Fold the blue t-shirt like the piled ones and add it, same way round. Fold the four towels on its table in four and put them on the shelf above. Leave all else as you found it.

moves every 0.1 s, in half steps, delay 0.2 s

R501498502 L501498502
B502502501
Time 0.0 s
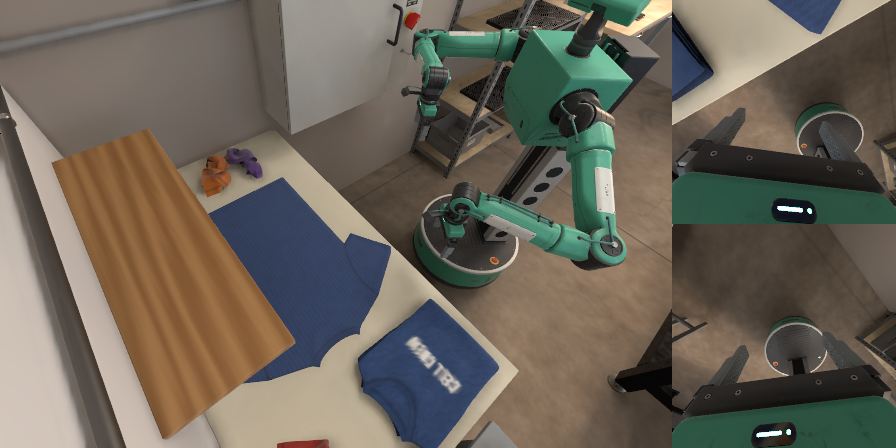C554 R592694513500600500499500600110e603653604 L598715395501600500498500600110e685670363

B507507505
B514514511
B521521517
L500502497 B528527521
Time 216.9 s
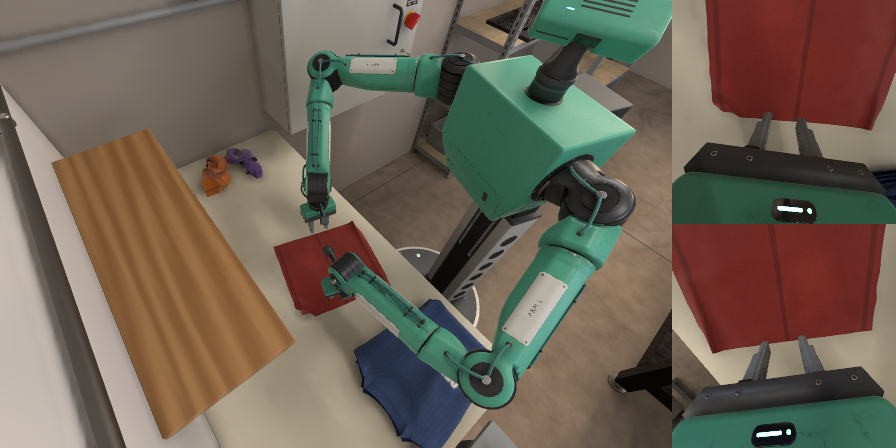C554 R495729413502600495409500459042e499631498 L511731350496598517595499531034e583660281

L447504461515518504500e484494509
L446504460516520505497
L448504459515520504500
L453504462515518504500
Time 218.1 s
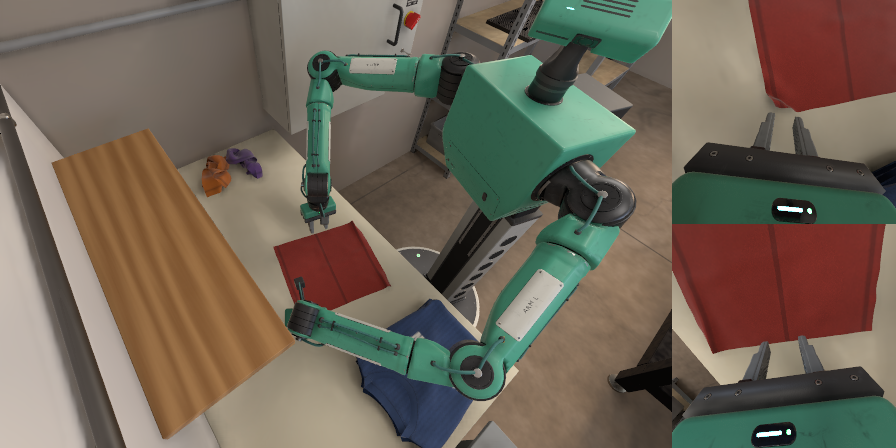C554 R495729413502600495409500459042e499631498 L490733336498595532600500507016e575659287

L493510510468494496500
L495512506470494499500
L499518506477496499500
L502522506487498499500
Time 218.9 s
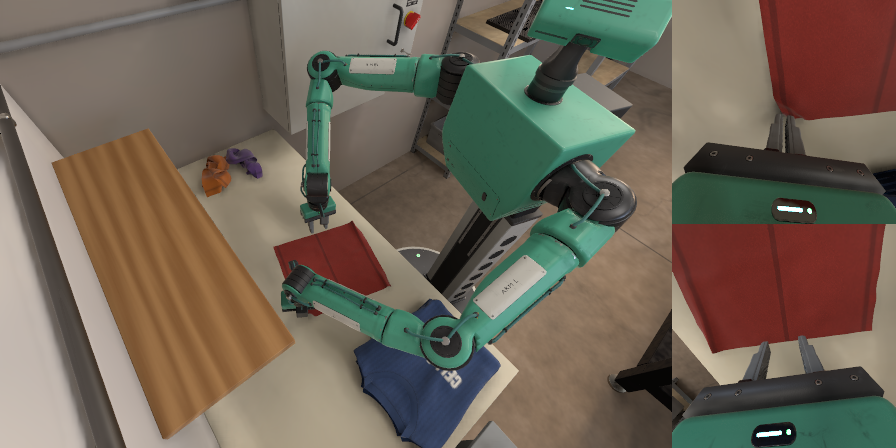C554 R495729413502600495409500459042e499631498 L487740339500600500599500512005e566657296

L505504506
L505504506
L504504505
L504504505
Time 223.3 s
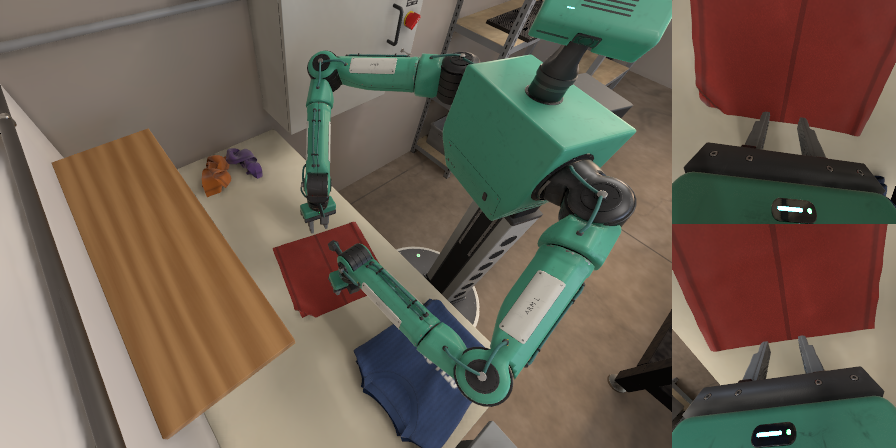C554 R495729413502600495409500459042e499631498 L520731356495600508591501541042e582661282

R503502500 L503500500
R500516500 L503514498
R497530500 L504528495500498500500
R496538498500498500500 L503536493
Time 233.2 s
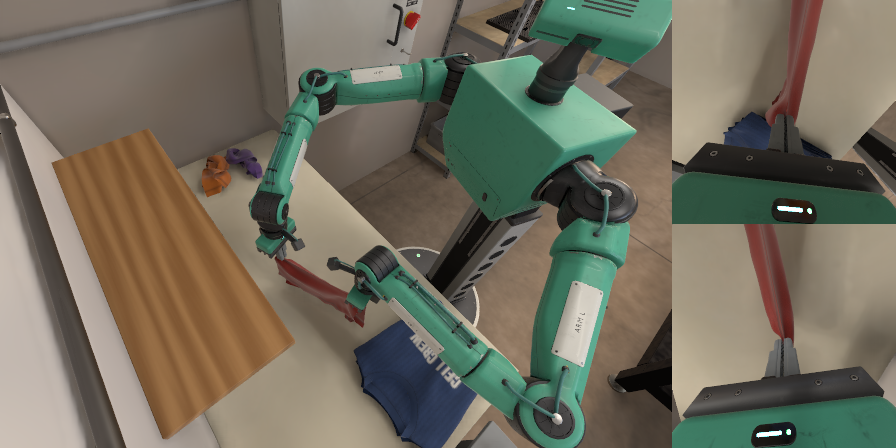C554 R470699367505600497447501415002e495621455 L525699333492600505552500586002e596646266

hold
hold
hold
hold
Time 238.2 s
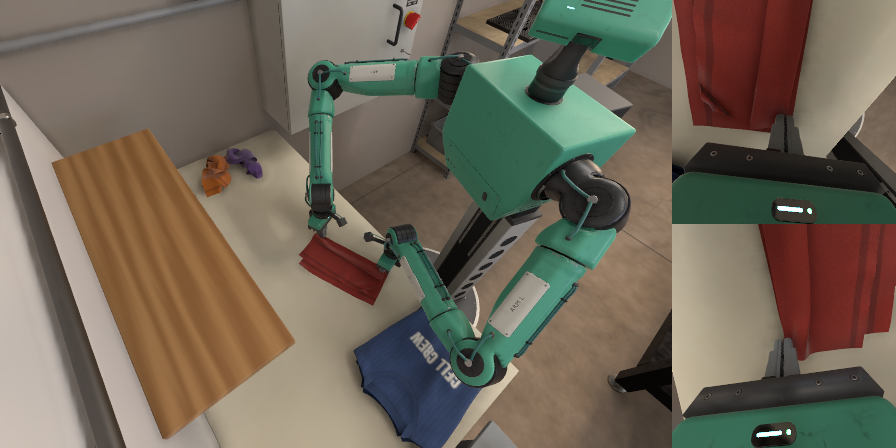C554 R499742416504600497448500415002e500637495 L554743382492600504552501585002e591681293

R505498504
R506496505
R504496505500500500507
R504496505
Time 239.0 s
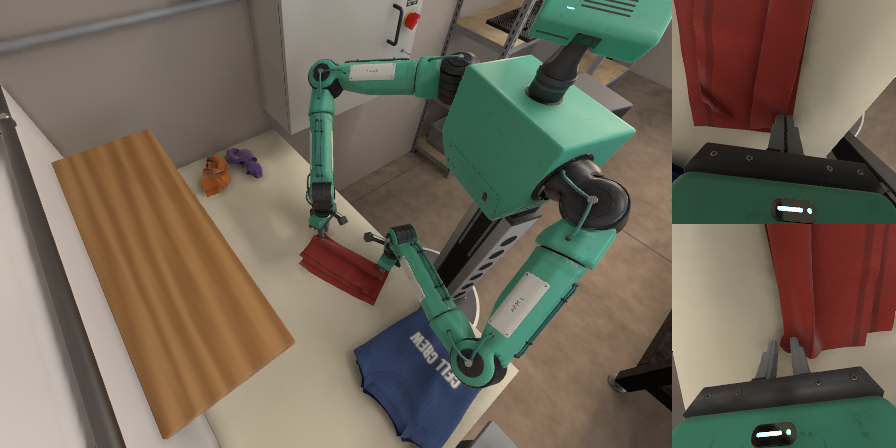C554 R500741417504600497448500415019e500636497 L554743382492600504552501585002e591681293

R482474481502500503497
R473488473502500503500
R467496467502500503500
R465500466502500503500e488500457
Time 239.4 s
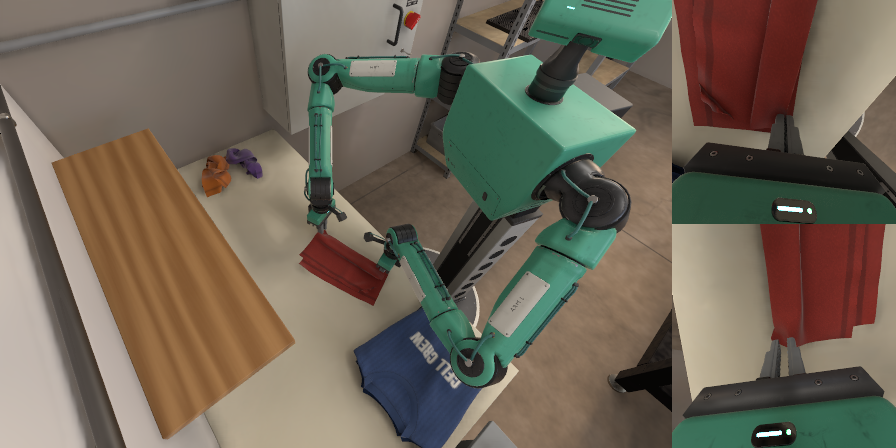C554 R497734415503600498448500415011e499633495 L554743382492600504552501585002e591681293

R466500463501500504496e489500454
R467502465501500504500
R468506466
R472514468501500502500
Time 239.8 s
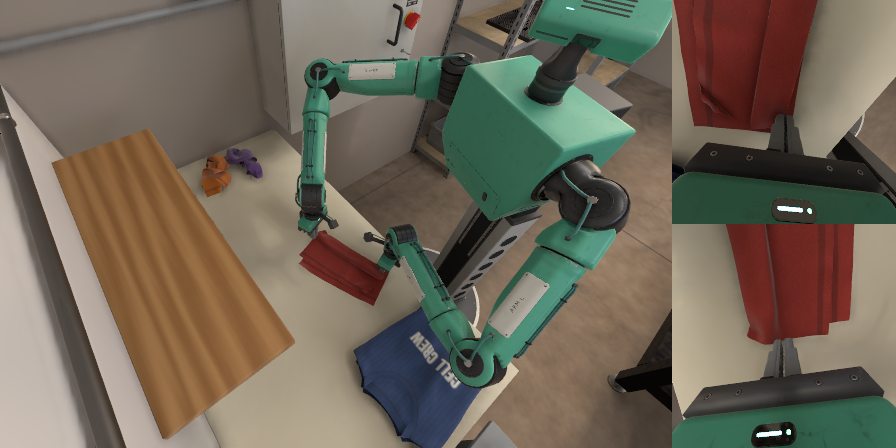C554 R490735408501600499448500415004e497633488 L554743382492600504552501585002e591681293

R476522470
R478530474
R482534478
R491520487
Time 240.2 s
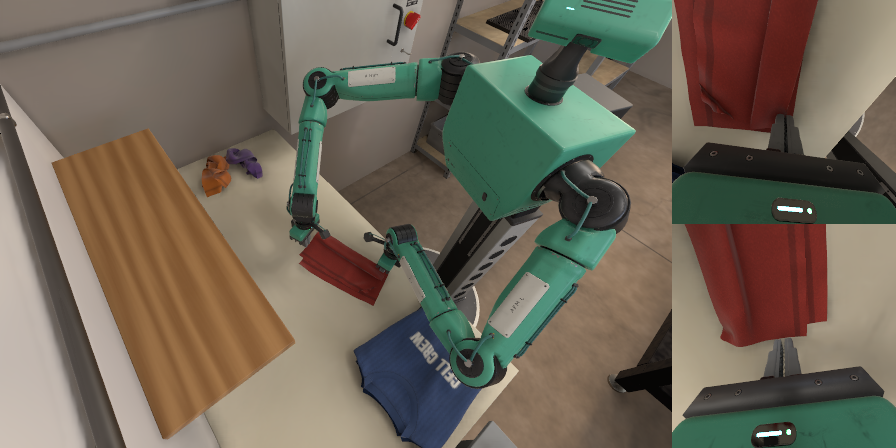C554 R483739400500600500448500415004e496638478 L554743382492600504552501585002e591681293

R498506497
hold
hold
hold
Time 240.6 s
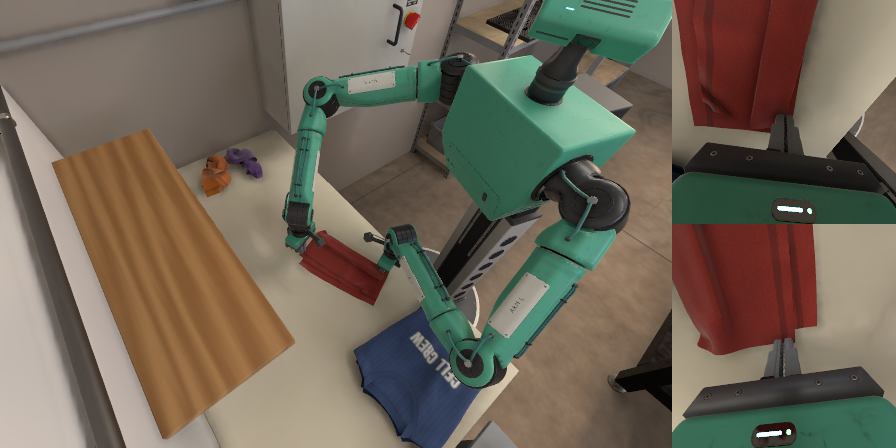C554 R481743398500600500448500415004e497640476 L554743382492600504552501585002e591681293

hold
R503500500
R503502500
hold
R500500500
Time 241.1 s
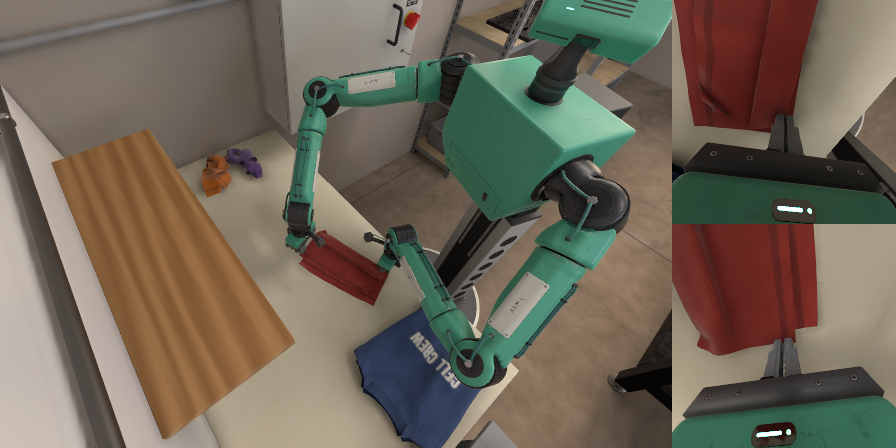C554 R481743398500600500448500415004e497640476 L554743382492600504552501585002e591681293

R502500499
R501500494
R501500487
R499500486500500500497
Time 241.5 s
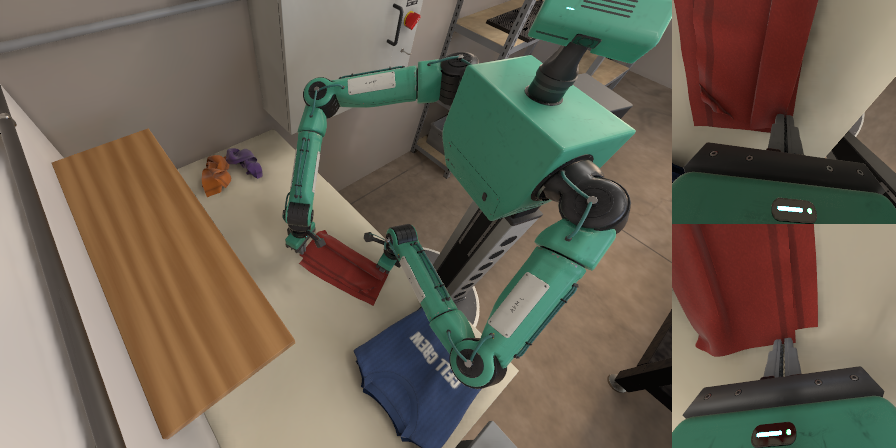C554 R481744398500600500448500415004e497640475 L554743382492600504552501585002e591681293

R499502486
R498500487500500500505
R499500486500500500507
R501502484
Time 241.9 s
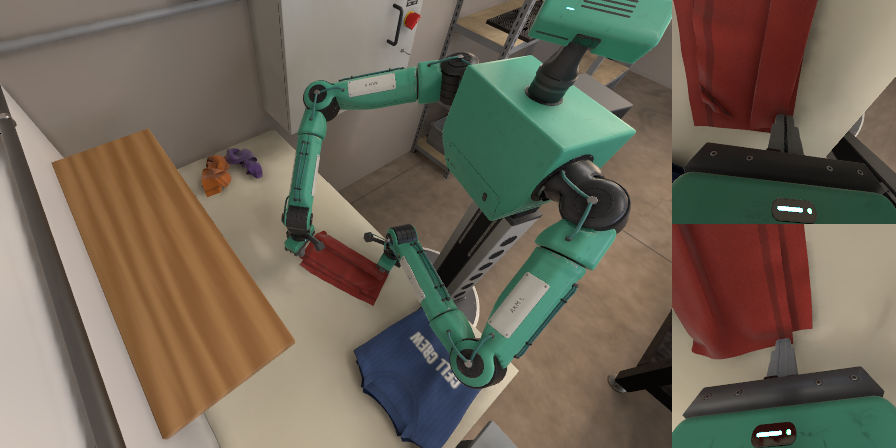C554 R480744395500600500448500415001e497641472 L554743382492600504552501585002e591681293

R499500486500500500497
R499500486
R499500486498500501507
hold
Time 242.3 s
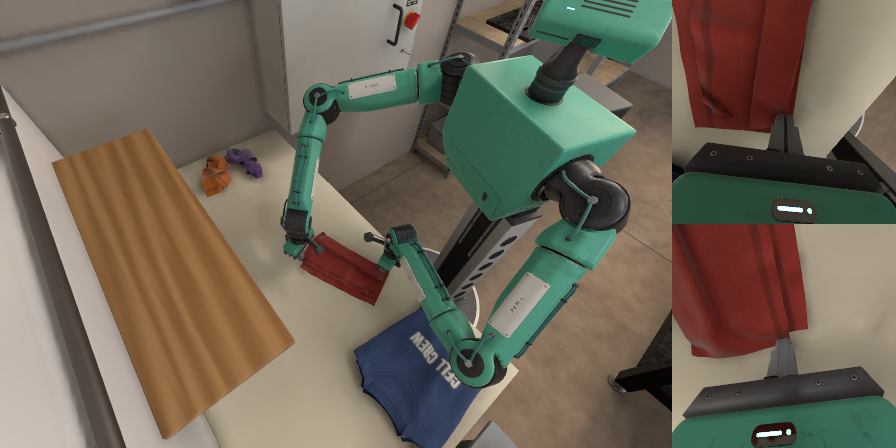C554 R480744391501600500448501415000e497642469 L554743382492600504552501585002e591681293

R502502499
R501502502501500502497
hold
R500502500500500500507
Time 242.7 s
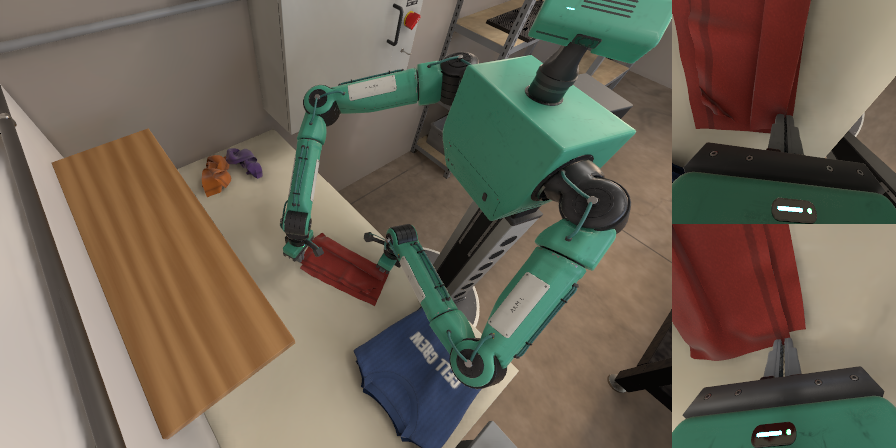C554 R480744390500600500448500415000e497642469 L554743382492600504552501585002e591681293

hold
hold
hold
R502492503 L502498503500500500510
R502484503 L504498505
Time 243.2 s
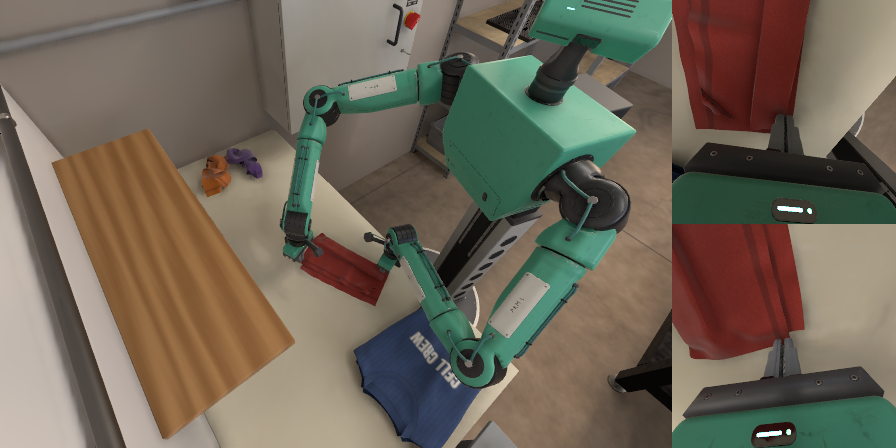C554 R479744390500600500448500415004e497642468 L554743382492600504552501585002e591681293

R502478503 L505496506
R502476503500500500504 L506496508500500500507
R501474502 L506498508
R504474502500500500519 L505492506500502500500
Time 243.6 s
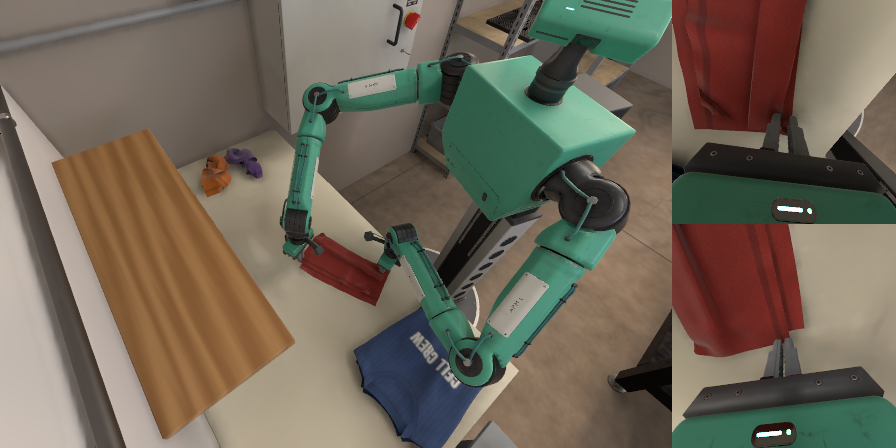C554 R480740390500600500448500415005e497640470 L555743383492600504552500585019e591681294

R517468510498506497500 L505466504500506500500
R532462517495514494513 L504442502501514502503e479472488
R544466520494522492500 L503446500504522502500
R551476520494526492505e501490536 L500464497505526504500
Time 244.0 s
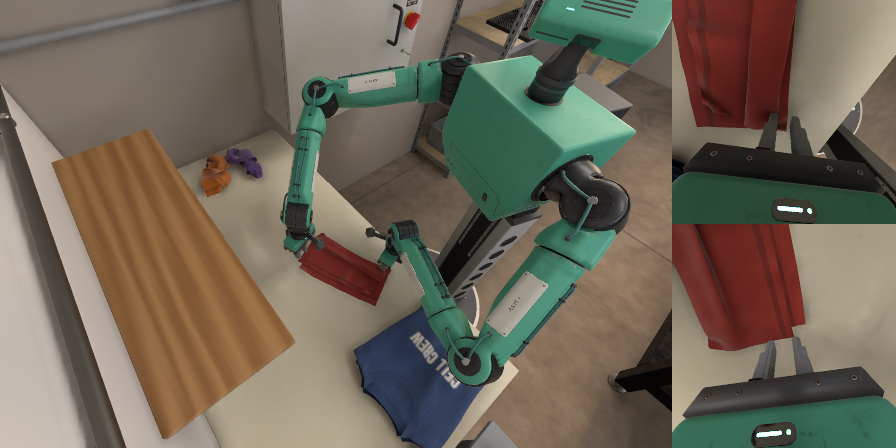C554 R483734392502600498444500417037e496637475 L556736384492600505556500583022e588679293

R554486517493530493500e504494539 L497478490505530504500
R555490515492530496506 L497486482505530504500
R555494515494530495500 L494490475504530502500
R555494512493530493505 L492492471505532504500
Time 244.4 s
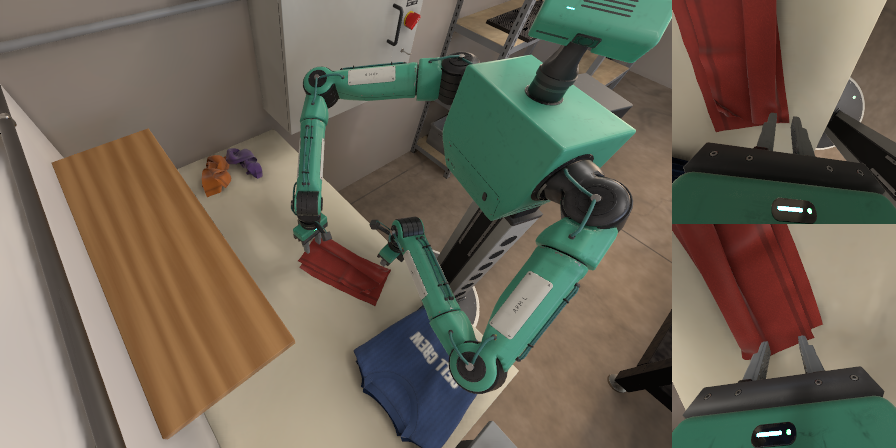C554 R494730396505600492428498431048e497635484 L555731382491599511572499569022e588673287

R556494509493532493500 L491492470505532504500
R556494509494532495505 L490494465505530504500
R556494506494530495500 L488494467505530504500
R554496503492530496506e508510521 L487494468505530504500
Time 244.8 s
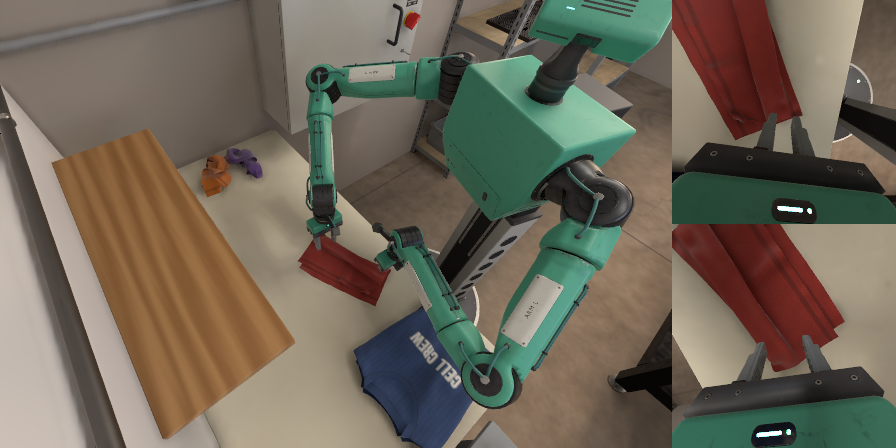C554 R505730398507599485414498450058e499638491 L553729375492598516586499550022e590666280

R550496501492530496500 L487496472505530504500
R547498500494530495503 L485498476505530504500
R543498498492530496500 L484500482506532501500
R539498496493532497500 L485498486506532501500
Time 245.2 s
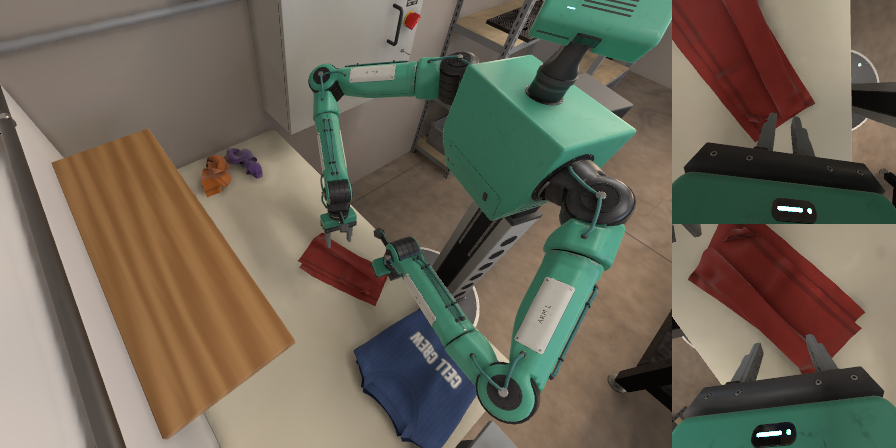C554 R516729399506598479404499471067e501641496 L549729369494597522596500529022e593660274

R538500495494532499500 L483500490506532501500
R538502495494532499504 L479502495504532499500
R535502494494530499500 L476502498504530499500
R534504493496530501500 L474502499504530499500
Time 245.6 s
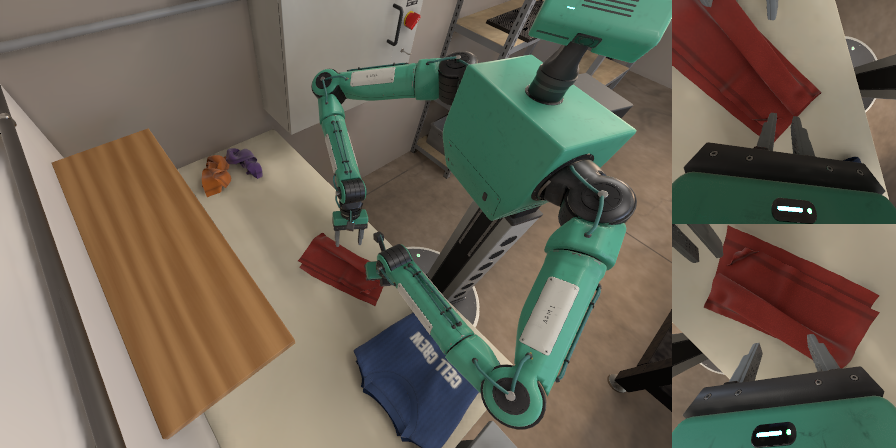C554 R524730398501596473400499494071e503647498 L545729366499596527600499506022e591656273

R533504491494532502500e510532493 L476504500506532501500e474488512
R535506490494532502504 L476506505506532501500
R532506489494532499500 L479506505504532499500
R531508488494532499500 L481508508504532499500
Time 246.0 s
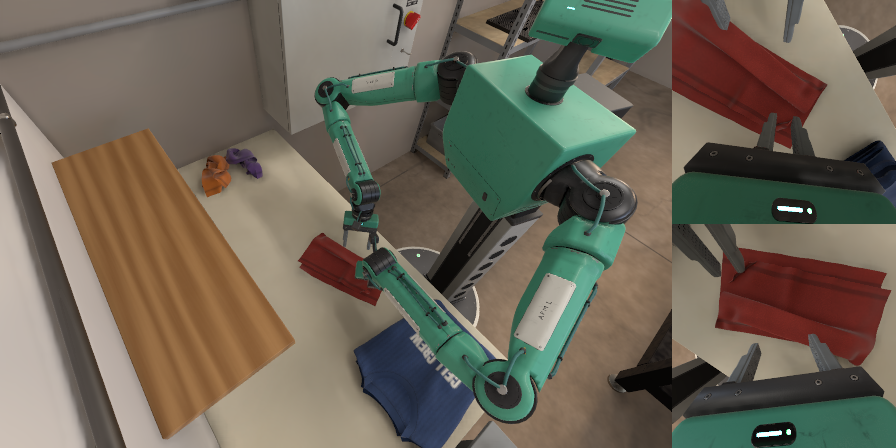C554 R530731396493595470402499517075e506654497 L540731367506595530598499482022e586654275

R528510485494530502500 L485510511504530499500
R529512482494530502500 L489512513504530499500
R526518478494532502500 L493518515506530498500
R525524480494530502500 L497524517506528498500
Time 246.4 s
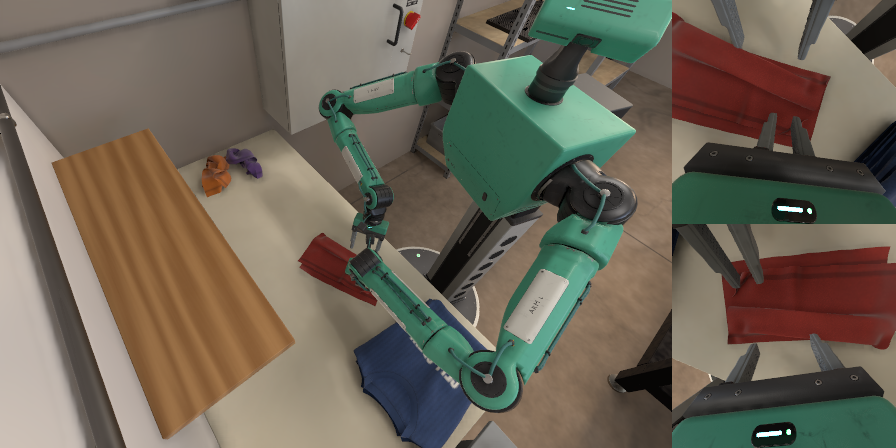C554 R536733393486594468408500540075e510664494 L536733368514594531592499460022e581655280

R515516487497518502500 L501516512504518499500
L501504504
hold
R503500500 L500498500500500500500
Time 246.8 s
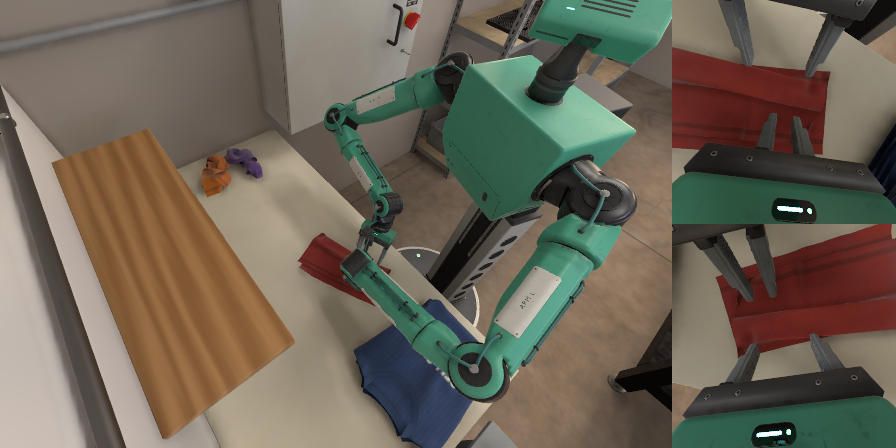C554 R539737390480593468415500552075e514671491 L535736371520593532585500448022e578657283

hold
hold
R490498510502500499511e490484507 L508500484492500506490
R477500519505500496522 L515500469481500511478
R472500523506500495500 L517500463478498514500
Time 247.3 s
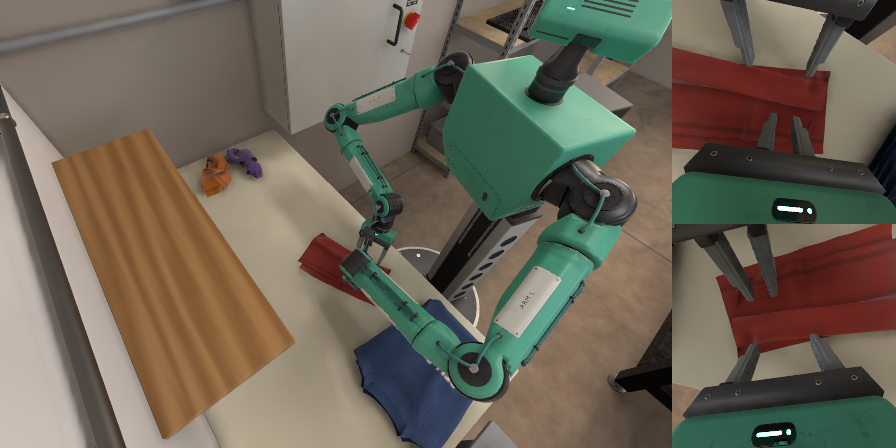C554 R539737390481593468415500552077e513670491 L535736370519593531585500448022e579656282

R472502520508500497500 L517504463478498514500
R475506516509500496500 L517508466479500512500e502482489
R475512510508500494500 L517514468481500511500e501488494
R479518505506500495500 L512522476486500508500
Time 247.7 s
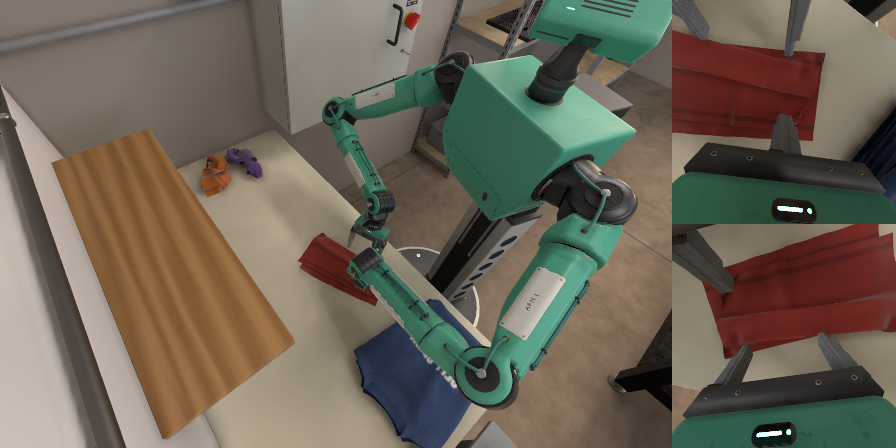C554 R533737394483595473415500552097e511666494 L539737362510598516586500448000e580653279

R484524502505500496500 L509528486491500504500
R492516499 L505520494
hold
R503500500
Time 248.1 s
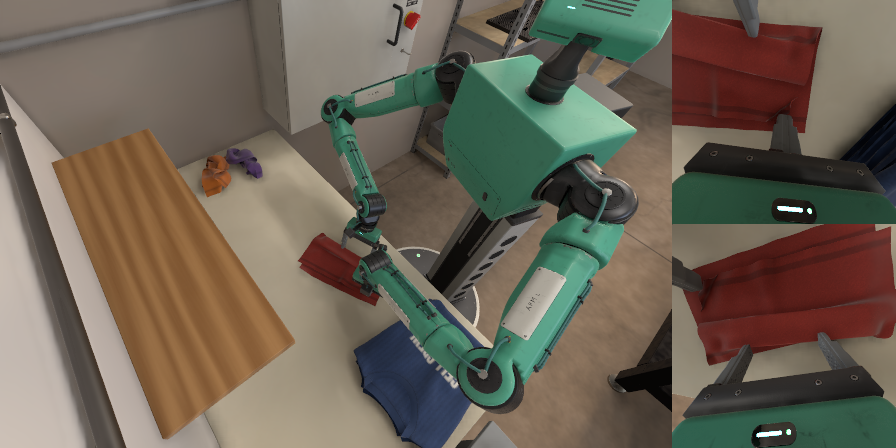C554 R529742395487597477415501552097e511666493 L541742358505600507586499448000e581654279

hold
hold
hold
hold
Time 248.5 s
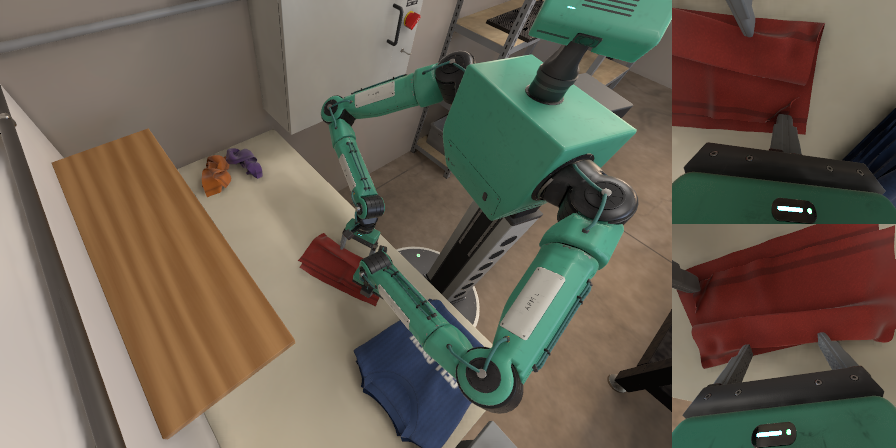C554 R529742395487596477415501552097e511666493 L541743358505600507586499448000e581654279

L501500502
hold
R502500499 L503502500
hold
R500502500
L501500502
L501502502
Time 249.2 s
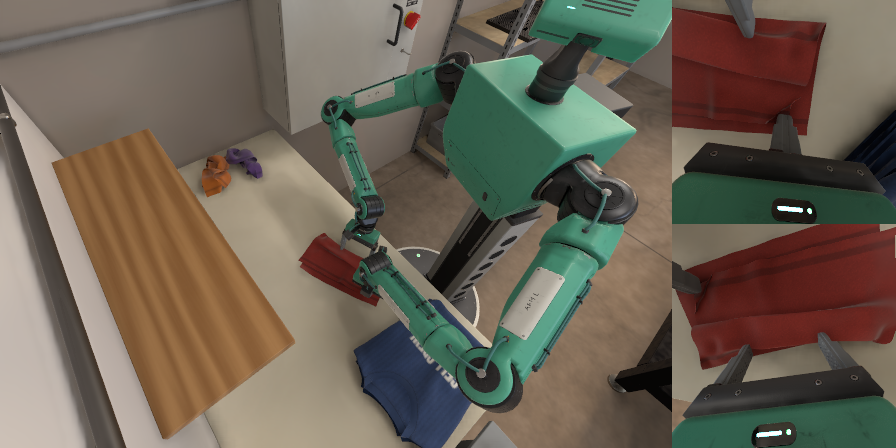C554 R528742395487596477415501552097e511666493 L541743358505600507586499448000e581654279

R503500500 L502502499
R503502500 L505500494
L508500487
R502500499 L509502486
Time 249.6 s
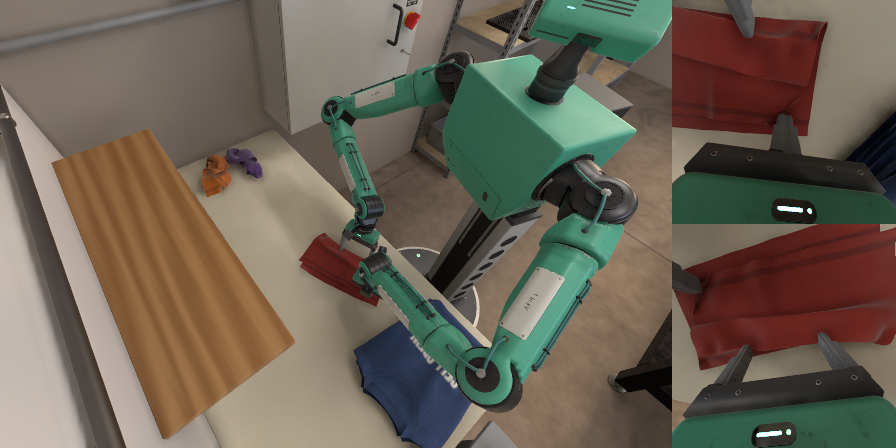C554 R528743395487597477415501552097e511666493 L541744357505600507586499448000e581654279

R502500499 L509502486
R500502500 L508502487
L508500487
L509500486
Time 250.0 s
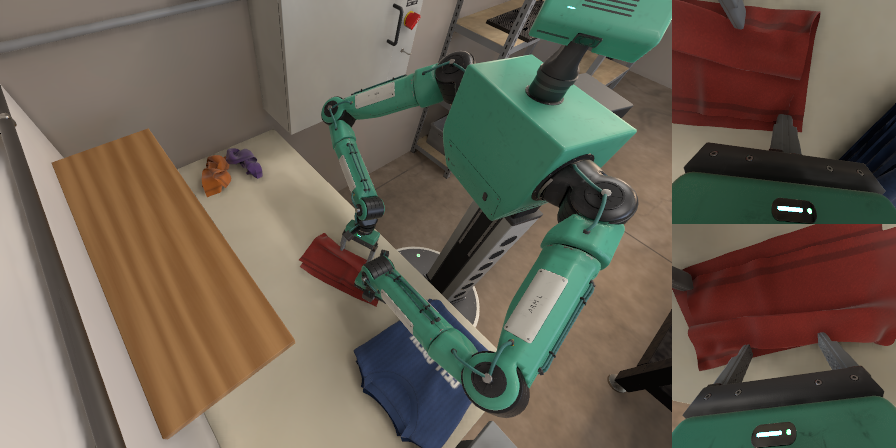C554 R528743394487597477415500552097e511666493 L543744354505600507586499448000e584654277

R502500499 L509500486
R502502499 L508502487
L508502487
R501502502 L508502487
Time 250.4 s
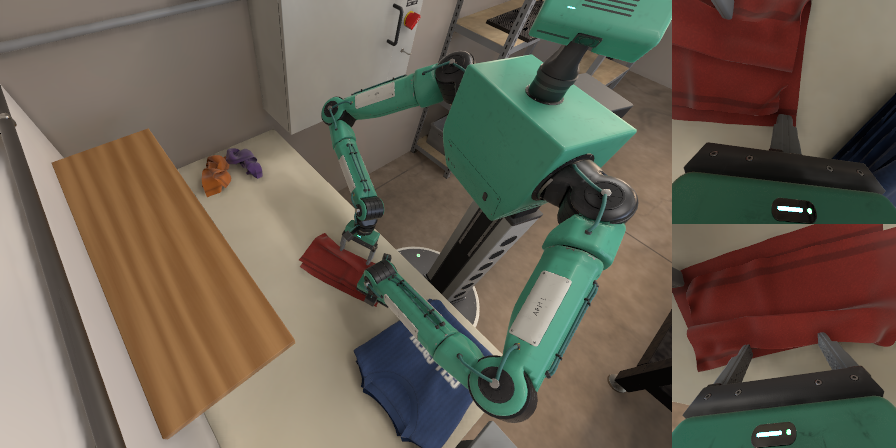C554 R528744394487596477415501552097e512667493 L544745351505600507585499448000e586653275

L508500487
L509500486
L509502489
L505502494
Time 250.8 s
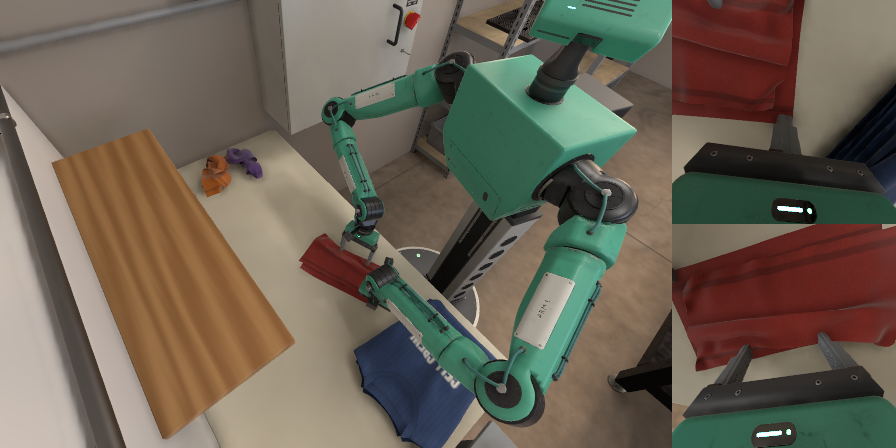C554 R528744394487596477415500552097e512667493 L545745349505600507586499448000e588653273

hold
hold
L500472503500500500510
R500502500500500500503 L493450507502500499518
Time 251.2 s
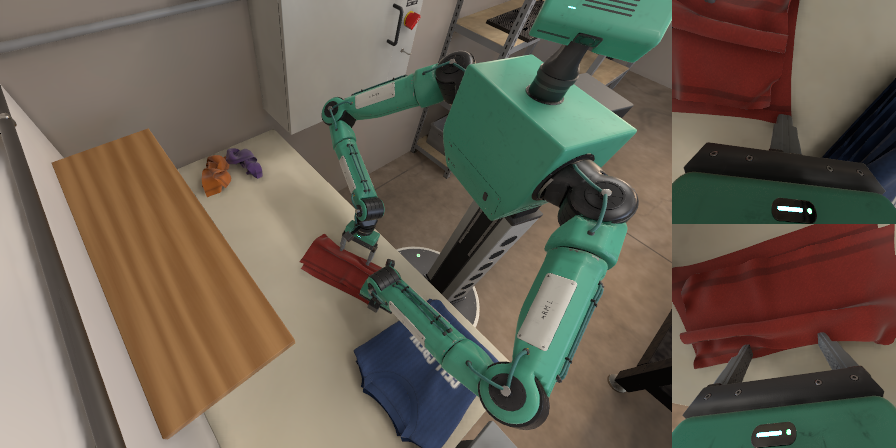C554 R528744394486596477415500552097e512667493 L546745348505600507585500448000e589652272

R500502500500500500503 L479454522508500497500
L466472539511500495508
R501500502500500500497 L458482548510500493500
L456488549508500494508
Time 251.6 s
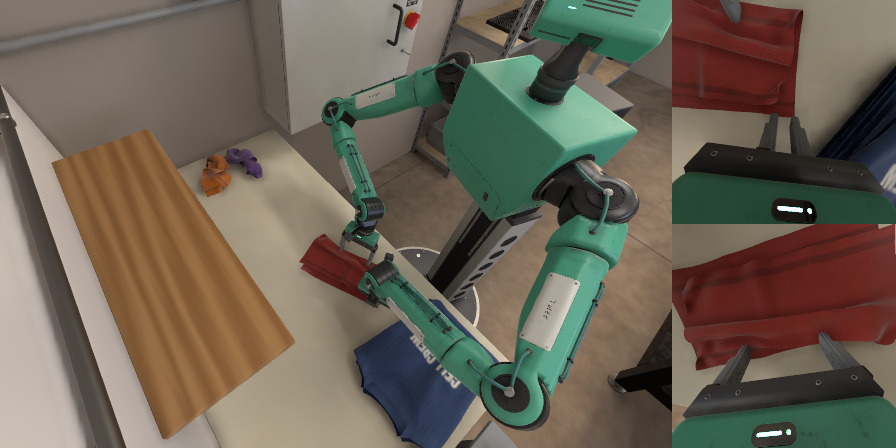C554 R528744394486596478415500552100e512667492 L542737352507599512586500448026e586650273

L457492550508500497500
L459496549508500497506
L459496549508500494500
L459498552508500494503e458508545
